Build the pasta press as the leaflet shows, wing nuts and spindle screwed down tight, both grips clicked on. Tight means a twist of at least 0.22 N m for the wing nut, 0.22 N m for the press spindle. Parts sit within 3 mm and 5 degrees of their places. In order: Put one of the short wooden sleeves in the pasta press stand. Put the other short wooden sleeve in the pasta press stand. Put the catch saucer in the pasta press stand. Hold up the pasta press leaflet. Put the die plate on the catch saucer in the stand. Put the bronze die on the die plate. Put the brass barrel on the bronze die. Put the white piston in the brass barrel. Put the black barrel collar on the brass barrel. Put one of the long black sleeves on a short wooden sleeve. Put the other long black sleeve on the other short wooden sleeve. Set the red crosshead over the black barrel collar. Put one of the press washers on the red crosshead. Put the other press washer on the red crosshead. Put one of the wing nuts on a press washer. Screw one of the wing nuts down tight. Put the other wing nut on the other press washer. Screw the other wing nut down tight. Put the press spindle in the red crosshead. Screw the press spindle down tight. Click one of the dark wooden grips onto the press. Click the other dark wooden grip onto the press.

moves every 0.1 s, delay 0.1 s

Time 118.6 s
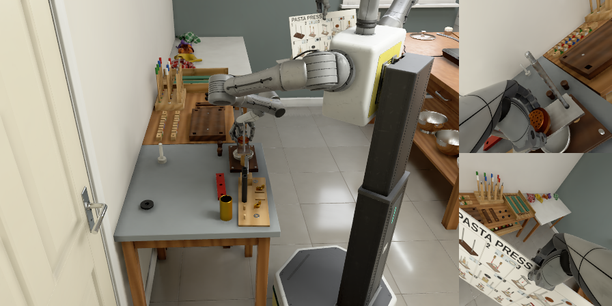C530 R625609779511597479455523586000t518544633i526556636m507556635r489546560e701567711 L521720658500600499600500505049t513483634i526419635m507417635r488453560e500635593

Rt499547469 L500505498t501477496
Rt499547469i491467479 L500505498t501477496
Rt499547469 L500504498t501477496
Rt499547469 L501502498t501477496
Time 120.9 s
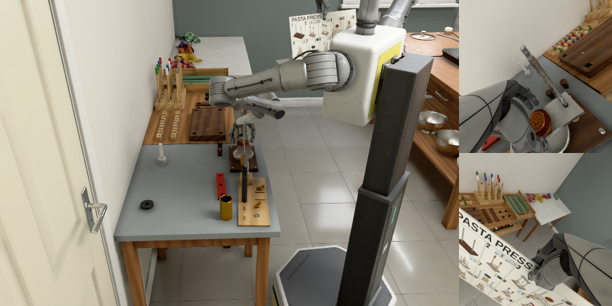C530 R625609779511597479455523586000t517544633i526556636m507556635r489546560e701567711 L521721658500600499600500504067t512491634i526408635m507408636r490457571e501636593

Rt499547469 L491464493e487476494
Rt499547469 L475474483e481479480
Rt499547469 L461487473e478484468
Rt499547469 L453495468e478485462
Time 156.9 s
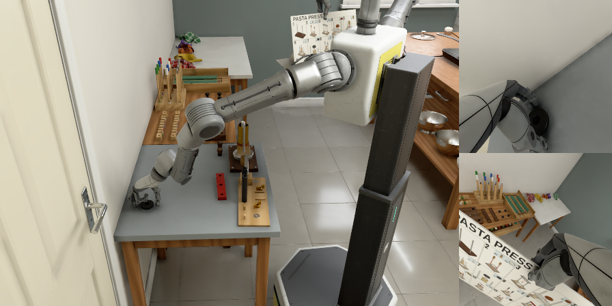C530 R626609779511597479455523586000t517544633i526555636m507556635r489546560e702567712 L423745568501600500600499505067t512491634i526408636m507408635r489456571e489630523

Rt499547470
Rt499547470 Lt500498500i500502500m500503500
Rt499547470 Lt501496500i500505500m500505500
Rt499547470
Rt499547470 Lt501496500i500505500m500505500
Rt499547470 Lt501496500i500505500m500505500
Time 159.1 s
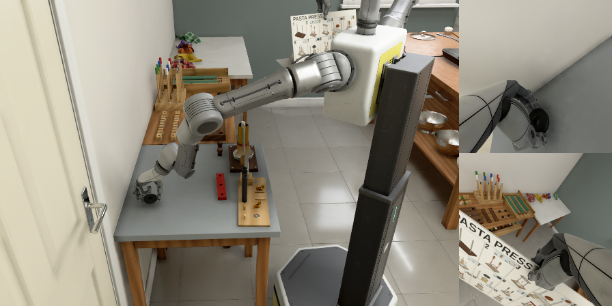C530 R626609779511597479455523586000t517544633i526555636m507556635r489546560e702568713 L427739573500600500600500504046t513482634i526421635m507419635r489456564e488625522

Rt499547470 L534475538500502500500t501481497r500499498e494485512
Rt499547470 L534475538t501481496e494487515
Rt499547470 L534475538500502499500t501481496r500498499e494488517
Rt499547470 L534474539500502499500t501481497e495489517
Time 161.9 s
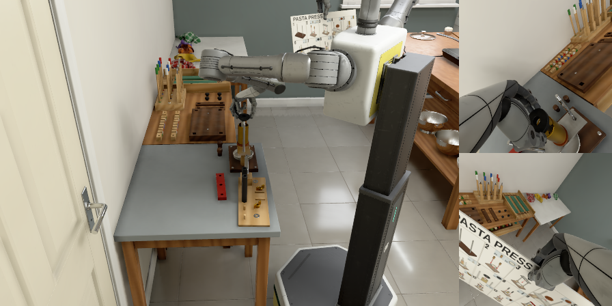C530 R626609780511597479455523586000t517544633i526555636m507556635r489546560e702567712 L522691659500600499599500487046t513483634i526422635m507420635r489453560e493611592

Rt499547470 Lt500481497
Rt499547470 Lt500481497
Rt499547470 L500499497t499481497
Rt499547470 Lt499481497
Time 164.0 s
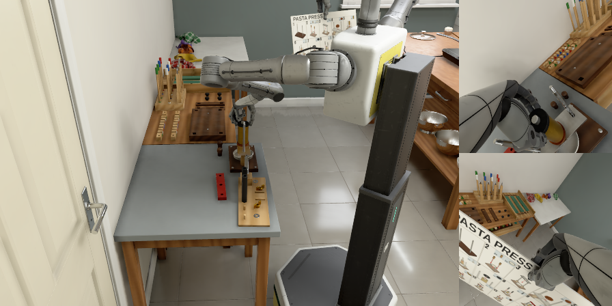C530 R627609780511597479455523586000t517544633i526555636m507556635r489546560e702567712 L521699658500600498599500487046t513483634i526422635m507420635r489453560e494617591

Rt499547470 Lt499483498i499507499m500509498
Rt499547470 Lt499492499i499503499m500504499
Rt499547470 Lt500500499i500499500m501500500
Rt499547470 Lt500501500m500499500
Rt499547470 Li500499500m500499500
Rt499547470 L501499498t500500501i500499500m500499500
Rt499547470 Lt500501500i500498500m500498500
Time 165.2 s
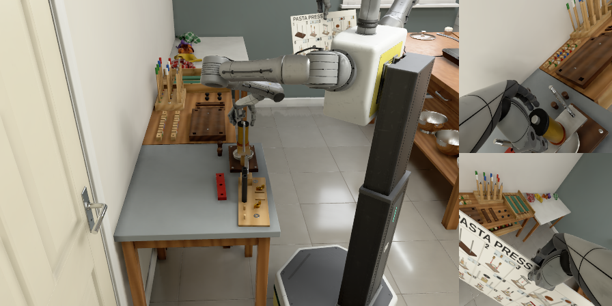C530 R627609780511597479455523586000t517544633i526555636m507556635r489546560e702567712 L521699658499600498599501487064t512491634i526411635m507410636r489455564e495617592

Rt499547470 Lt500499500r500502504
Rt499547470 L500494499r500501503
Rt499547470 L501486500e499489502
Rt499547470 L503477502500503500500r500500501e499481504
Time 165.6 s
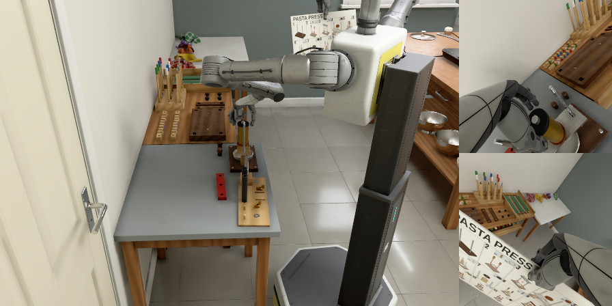C530 R627609780511597479455523586000t517544633i526555636m507556635r489546560e702567712 L521699658499600498599501487065t512490634i526409635m507409635r489456570e494617592

Rt499547470 L506471506500506500500
Rt499547470 L508467510501511500500
Rt499547470 L509466511501515499500
Rt499547470i490468480 L509467511501517499500
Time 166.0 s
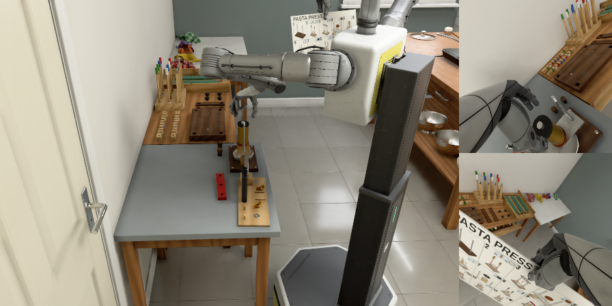C530 R627609780511597479455523586000t517544633i526555636m507556635r489546560e702567712 L523688661499600499598501479065t512490634i526409635m507409635r489456571e494608593

Rt499547470 L510468511500518499500e498473500
Rt499547470 L509469510500518500500e499473499
Rt499546470 L509469510501517500500e500476498
Rt499546470 L508473509501513499500
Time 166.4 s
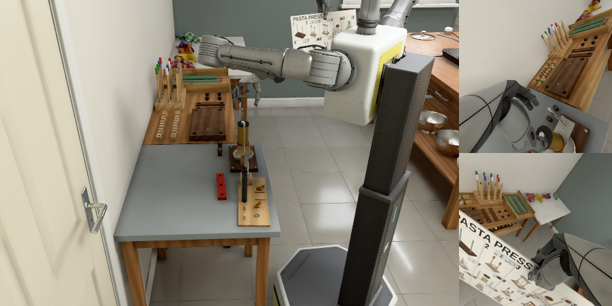C530 R626609780511597479455523586000t517544633i526556636m507556635r489546560e702567712 L527675667499600499589500455065t512490634i526409635m507409635r489456571e493597592

Rt499547470 L505479506501509499500
Rt499547470 L503487503500506500500
Rt499547470
Rt499547470
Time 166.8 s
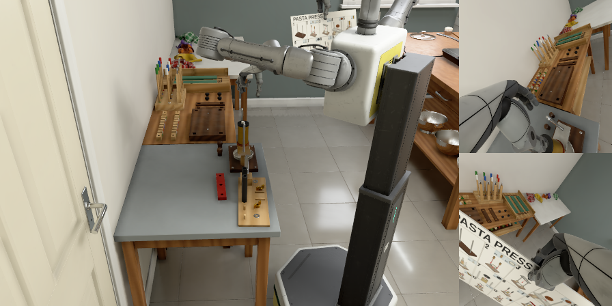C530 R627609780511597479455523586000t517544633i526556636m507556635r489546560e702568712 L529666670500600500582500442065t512490634i526409635m507409635r489456571e492591591

Rt499547470m497478485
Rt499547470
Rt499547470 B496503505
Rt499547470 B488511515
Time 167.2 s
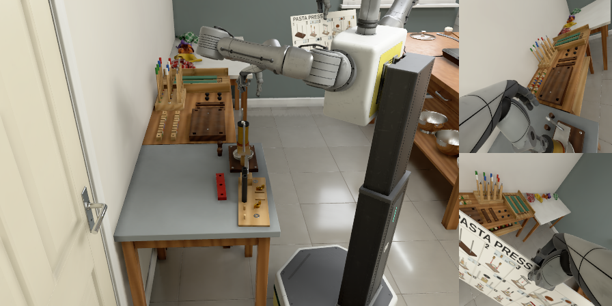C530 R626609780511597479455523586000t517544633i526556636m507556635r489546560e702568712 L529666670500600500581500442065t512490634i526409635m507409635r489456571e493591591

Rt499547470 B476521529
Rt499547470 B466529541
Rt499547470 B457535551
Rt499547470 B453539556
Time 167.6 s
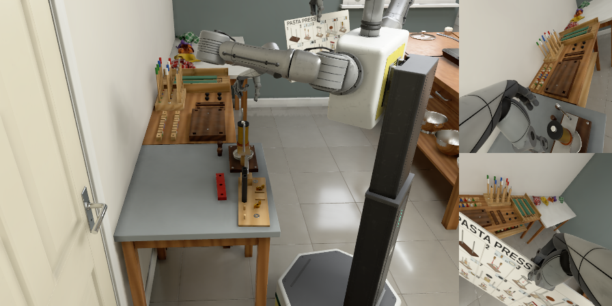C530 R614610769512597480449524583000t517544634i526556636m507556635r489546560e695566706 L525667653500600499585500448065t512490634i526409635m507409635r489456571e494591569

Rt499547470 L502499499501500500500 B451541558
Rt499547470 B454538555
Rt499547470 B459533549
Rt499547470 B468526539
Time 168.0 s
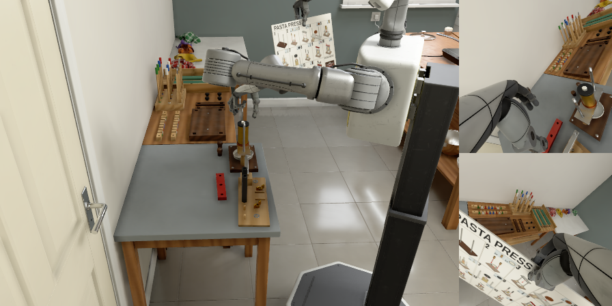C530 R591608737515597483436523574000t517544634i526556636m507556635r489546560e680567690 L522666608500600501593500462065t512490634i526409635m507409635r489456571e504591523

Rt499547469 B479519527
Rt499547469 B490509513
Rt499547470
Rt499547470
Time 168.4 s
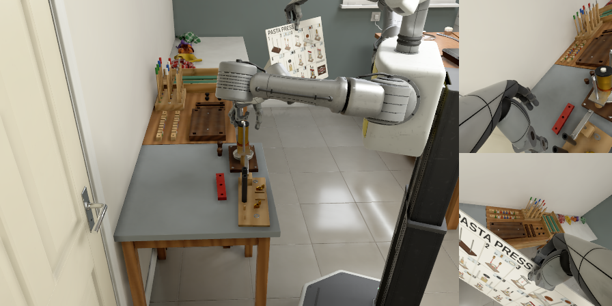C530 R581608720516597484430523568000t517544633i526555636m507556635r489546560e673569682 L523666586500600501595501470065t512490634i526409635m507409635r489456571e512592501

Rt499547470 L501499501
Rt499547470
Rt499547470
Rt499547470
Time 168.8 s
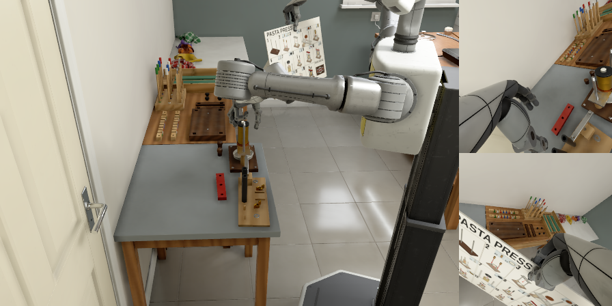C530 R580610723517597483431523568000t517544634i526556636m507556635r489546560e673568682 L522666589500600500595500470065t512490634i526409635m507409635r489456571e512591501

Rt499547470
Rt499547470
Rt499547470
Rt499547470
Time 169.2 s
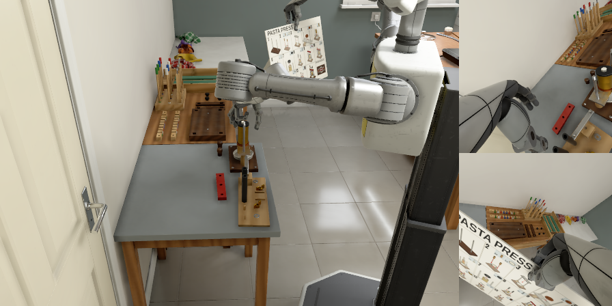C530 R581609722516597484430523568000t517544634i526556636m507556635r489546560e673568682 L522666587500600500595500470065t512490634i526409635m507409635r489456571e512591500

Rt499547470 L501504497t500498500i500503500m500503500
Rt499547470 L501514497t501494500i500507500m500507500
Rt499547470 L500527498t501491500i500510500m500510500
Rt499547470 L500540499t502489500i500511500m500511500e500530507
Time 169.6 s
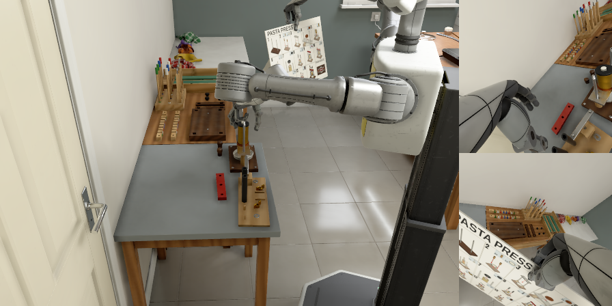C530 R581609722516597484431523568000t517544634i526556636m507556635r489546560e673568682 L522669588500600500595500470060t512488634i526412635m507412636r489456571e512593501

Rt499547470e498507504 L500549499t502490500i500505500m500505500e502534507
Rt499547470 L500553499t501497500i500504500m500505500e503537507
Rt499547470 L500551499t500497500e504537505
Rt499547470 L501550498t500498499i499503500m500504499e505537504
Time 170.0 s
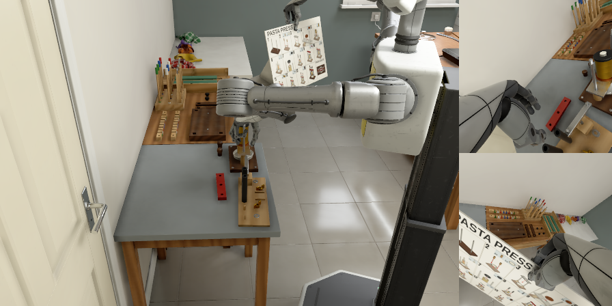C530 R580609722516597484430523568000t517544634i526556636m507556635r489546560e673568682 L522687588500600500595500470039t514477634i526421635m507421636r489456571e513606503

Rt499547470 L500542498t500499500i500501500m500501500e506532505
Rt499547470 L501532499t500499500e505523504
Rt499547470 L500519499m500499500
Rt499547470 L501507499
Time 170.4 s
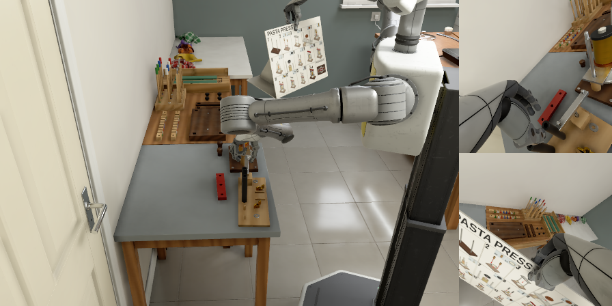C530 R581609722516597484431523568000t517544634i526556636m507556635r489546560e673568682 L522706588500600500595500470036t514476634i526424635m506424635r489456571e515619505

Rt499547470 L501501498
Rt499547470
Rt499547470
Rt499547470
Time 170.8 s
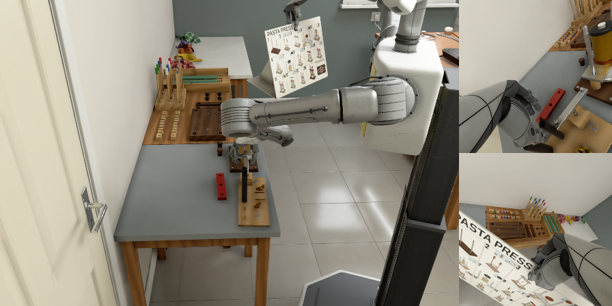C530 R581609722516597484431523568000t517544634i526556636m507556635r489546560e673568682 L522708588500600500595500470036t514475634i526423635m507423635r489456571e515621505

Rt499547470 L501500499
Rt499547470 L501506498
Rt499547470 L500512497500501499500
Rt499547470 L500516497
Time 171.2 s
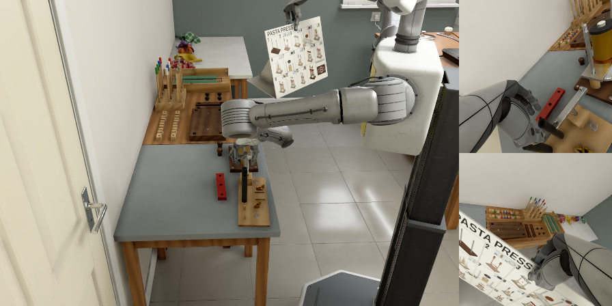C530 R581609722516597484431523568000t517544634i526556636m507556635r489546560e673568682 L522710588500600500595500470036t514475634i526423635m507423635r489456571e515621505

Rt499547470 L500517498
Rt499547470 L501515499
Rt499547470 L500511499
Rt499547470 L501506498
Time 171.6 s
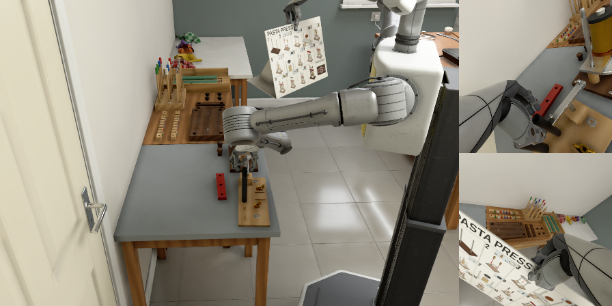C530 R581609722516597484430523568000t517544634i526556636m507556635r489546560e673568682 L522716588501600500595499469036t514475634i526423635m507423635r489456571e516626504

Rt499547470
Rt499547470m497478486
Rt499547470
Rt499547469i490468479 Lt500498500i500501500m500501500
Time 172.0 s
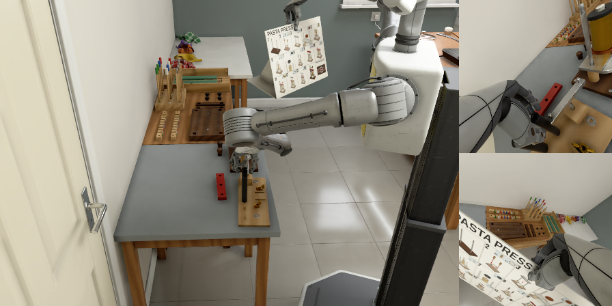C530 R581609722516597484431523568000t517544634i526556636m507556635r489546560e673568682 L522717587501600500595499469036t514475634i526423635m507423635r489456571e517628504

Rt499547469m497479486 Lt501495500i500505500m500504500
Rt499547469
Rt499547469 Lt501495500i500505500m500504500
Rt499547470m497478486 Lt501496500i500505500m500504500
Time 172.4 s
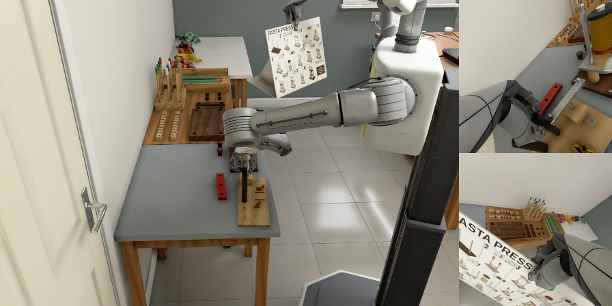C530 R581609722516597484431523568000t517543633i526555635m507556635r489546560e673568682 L522717587501600500595499469027t515471634i526428635m506427635r489456571e517628504

Rt499547470 Lt501496500i500505500m500504500
Rt499547470 Lt501496500i500505500m500504500
Rt499547470 Lt501496500i500505500m500504500
Rt499547470 Lt501496500i500505500m500504500
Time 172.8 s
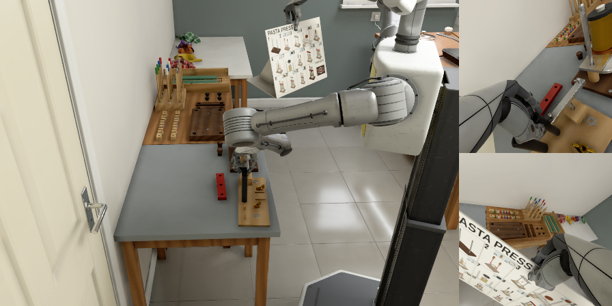C530 R581609722516597484431523568000t517543634i526555635m507556635r489546560e673568682 L522717587501600500595499469018t516466634i526433636m506432635r489456571e517628504

Rt499547470 Lt500501500i499500500m500505500
Rt499547470 Lm500502500
Rt499547470i490468480 Lt501492498i499505499m500502499
Rt499547470 Lt502485496i499508498m500503498r500500497
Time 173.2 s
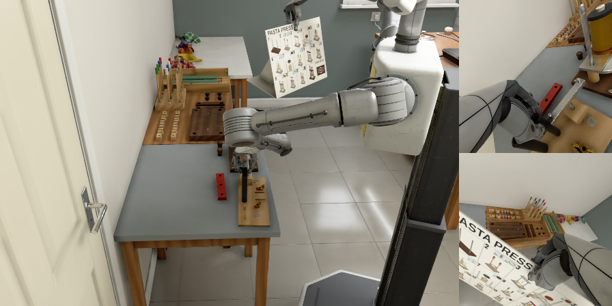C530 R581609722516597484431523568000t517543634i526555635m507556635r489546560e673568682 L522717587501600500595499469017t516468635i525434636m506435636r489456571e517628504

Rt499547470 Lt501487497
Rt499547470 Lt501487496m500504498r500500497
Rt499547470 L501494499t501487496r500500497e499494503
Rt499547470 L501488499t501487496i499508497m500505498r500500497e498491503
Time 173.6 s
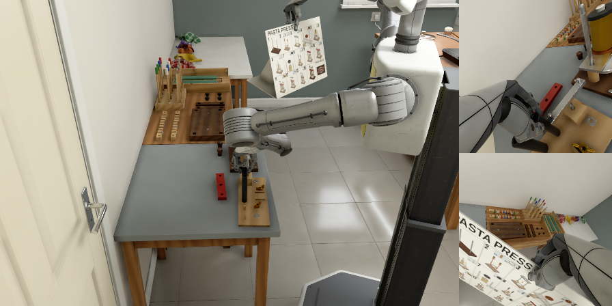C530 R581609722516597484431523568000t517543634i526555635m507556635r489546560e673568682 L522717587501600500595499469014t516465634i526435636m507434635r489456568e517628504

Rt499547470 L499479499t501487496r500500497e496485501
Rt499547470 L498473498t501487496r500499497e495481499
Rt499547470 L494462498500501500500t501485495i498509497m500506497r500499497e493473496
Rt499547470 L492454498500503500500t502484495i498510497m500507497r500499497e492466492
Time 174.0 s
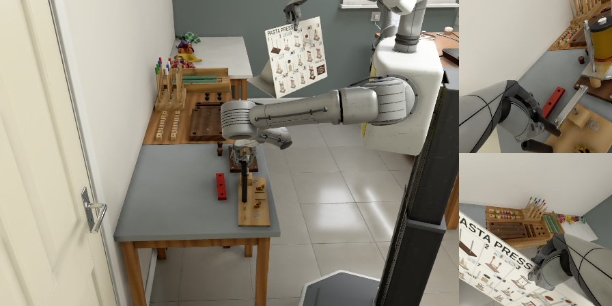C530 R581609722516597484431523568000t517544634i526555635m507556635r489546560e673568682 L521709587501600500595500469014t516465634i526435636m507434635r489456564e515622504

Rt499547470 L489448498500504500500t502483495e492459490
Rt499547470 L488447499500505500500t502483495r500499498e494458491
Rt499547470 L488447498500505500500t502483494m499507497e495459489
Rt499547470 L488446498500505500500t502483494r500499499e498459488
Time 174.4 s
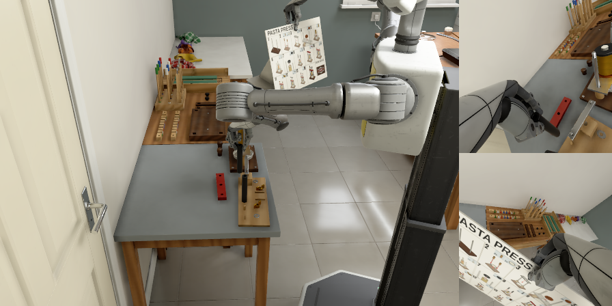C530 R581609722517597484431523568000t517544634i526555635m507556635r489546560e673568682 L516688587500600500593500464013t516464634i527436636m507435635r489455561e512606499

Rt499547470 L489445501500506500500t502483494e500459490
Rt499547470 L490446506499506500500t502484495e501461493
Rt499547470 L494451516500506500500e504466505
Rt499547470 L498456527500506500500
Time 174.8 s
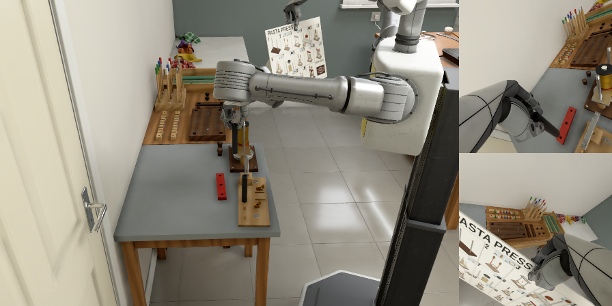C530 R581609722517597484431523568000t517544634i526555635m507556635r489546560e673568682 L511666589500600500590500456013t516464634i527435636m506435635r489454560e512590495

Rt499547470 L504467538500506500500
Rt499547470 L509478546500506500500
Rt499547470 L513490550500506500500e511497547
Rt499547470 L514496550500506500500e513501548
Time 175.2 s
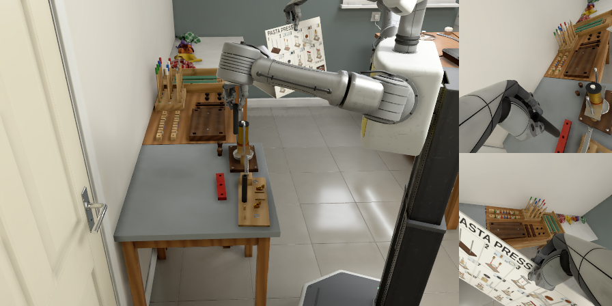C530 R581609722517597484431523568000t517544634i526555635m507556635r489546560e673568682 L513654606501600499586499448013t516464634i527435636m506435635r489454560e514581505

Rt499547470 L516498551501506500500e515505548
Rt499547470 L516499550501505501500t502484495i497511496e517509547
Rt499547470 L515499548501505501500e519508545
Rt499547470 L513500544501504501500e520509542
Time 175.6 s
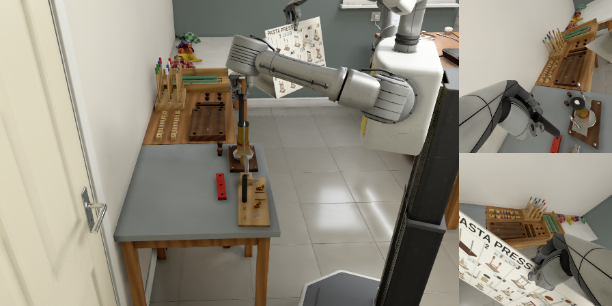C530 R581609722517597484431523568000t517544634i526555635m507556635r489546560e673568682 L519654628501600499581498442013t516464634i526435636m506435635r489454560e520582524

Rt499547470 L510505532
Rt499547470 L506509518
Rt499547470 L502508506
Rt499547470 L501503500501501500500
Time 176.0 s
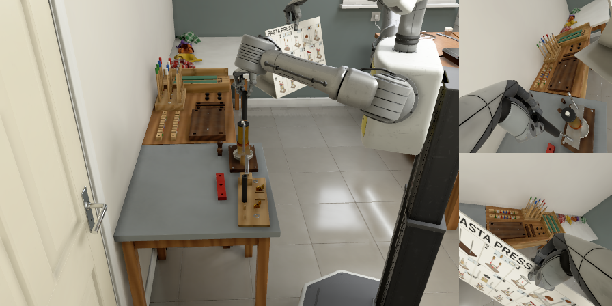C530 R581609722517597484431523568000t517544634i526555635m507556635r489546560e673567682 L522656640501600499580499439013t516464634i526435636m506435635r489454560e527585537

Rt499547470
Rt499547470 L501499498501500500500
Rt499547470
Rt499547470 L501499498
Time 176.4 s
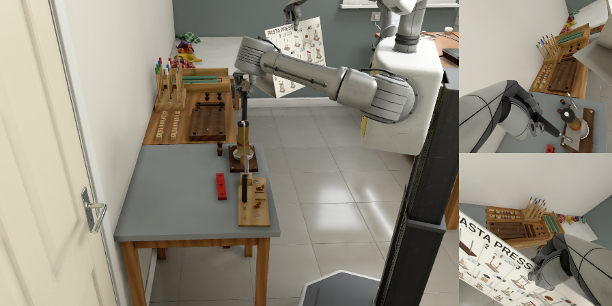C530 R581609722517597484430523568000t517544634i526555635m507556635r489546560e673567682 L522657640501600500579499439013t516464634i526435636m506435635r489454560e527586537

Rt499547470
Rt499547470 L500500497501500500500
Rt499547470 L500502497502500500500
Rt499547470 L500503497503500500500
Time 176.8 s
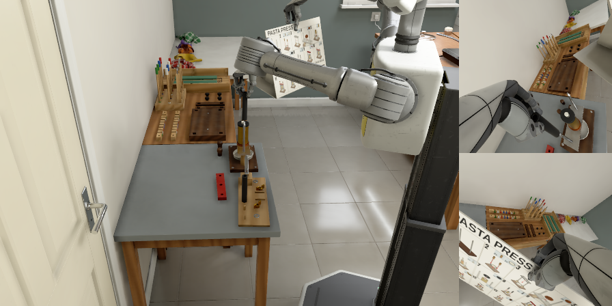C530 R581609722517597484431523568000t517544634i526555635m507556635r489546560e673567682 L522657640501600500579500439013t516464634i526435636m506435635r489454560e526586537

Rt499547470 L500503497503500499500
Rt499547470 L500505498
Rt499547470 L501508498501500500500
Rt499547470 L501510498
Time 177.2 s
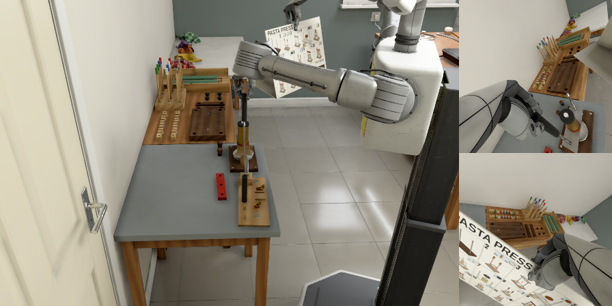C530 R581609722516597484431523568000t517544634i526555635m507556635r489546560e673567682 L522660640502600503579501439013t516464634i526435636m506435635r489454560e525589535

Rt499547470 L501511498
Rt499547470 L501510498
Rt499547470 L501510498
Rt499547470 L501506498t502484495m500506498
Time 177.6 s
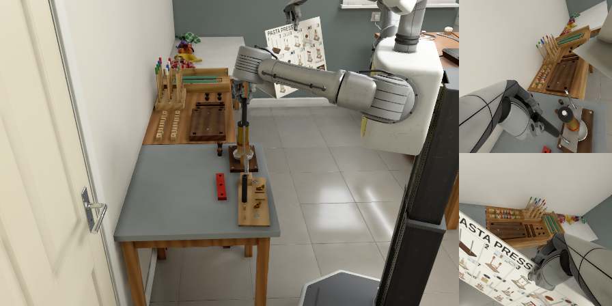C530 R581609722517597484431523568000t517544634i526555635m507556635r489546560e673567682 L522665640501600504579501439013t516464634i526435636m506435635r489454560e525592536

Rt499547470 Lt502484495
Rt499547470 Lt502484495
Rt499547470 Lt502484495
Rt499547470 Lt502484495
Rt499547470 Lt502484495
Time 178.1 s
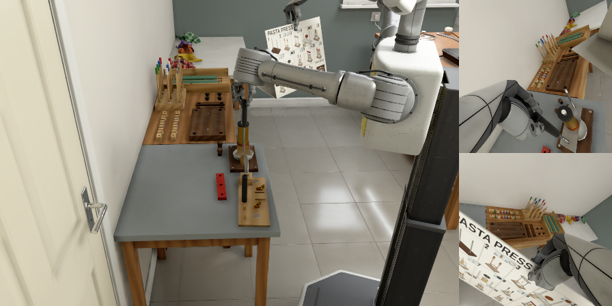C530 R581609722517597484431523568000t517544634i526555635m507556635r489546560e673567682 L522666640501600504579501439013t516464634i526435636m507435635r489454560e525593536

Rt499547470 Lt502484495
Rt499547470 Lt502484495
Rt499547470 Lt502484495
Rt499547470 Lt502484495i498512496
Rt499547470 Lt502484495
Rt499547470 Lt502484495
Rt499547470 L501503498t502484495e502500503
Rt499547470 L501513498t502484495
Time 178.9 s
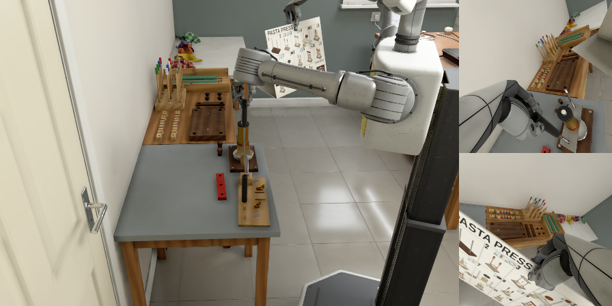C530 R581609722516597484431523568000t517544634i526555635m507556635r489546560e673567682 L522666640501600504579501439013t516464634i526436636m507435635r489454560e525593536

Rt499547470 L500526498t502484495
Rt499547470 L500539498
Rt499547470 L500545498e505533507
Rt499547470 L501545498e506533506
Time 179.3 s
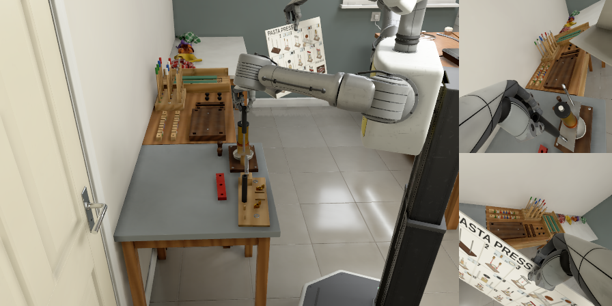C530 R581609722516597484431523568000t517544634i526555635m507556635r489546560e673567682 L522676640501600503579501439013t516464634i526436636m507435635r489454560e525600537

Rt499547470 L501538498e507529507
Rt499547470 L501530498e506523504
Rt499547470 L501521498
Rt499547470 L501515498
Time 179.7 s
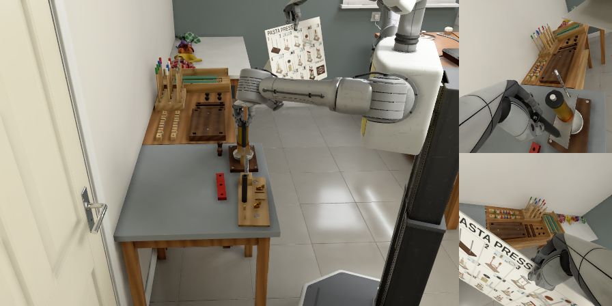C530 R581609722517597484431523568000t517544634i526555635m507556635r489546560e673567682 L522693640501600503579501439013t516465634i526436636m507435635r489454560e527611538

Rt499547470 L501509498
Rt499547470
Rt499547470 L501500498
Rt499547470
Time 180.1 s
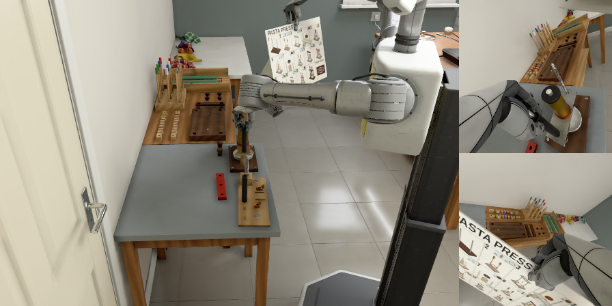C530 R581609722517597484431523568000t517544634i526555635m507556635r489546560e673568682 L522698640501600504579501439013t516465634i526436636m507435635r489454560e528615539

Rt499547470
Rt499547470 Lt501491498i499507498m500503499
Rt499547470 Lt500499500i500501500m500501500
Rt499547470 Lt500501500i500499500m500499500
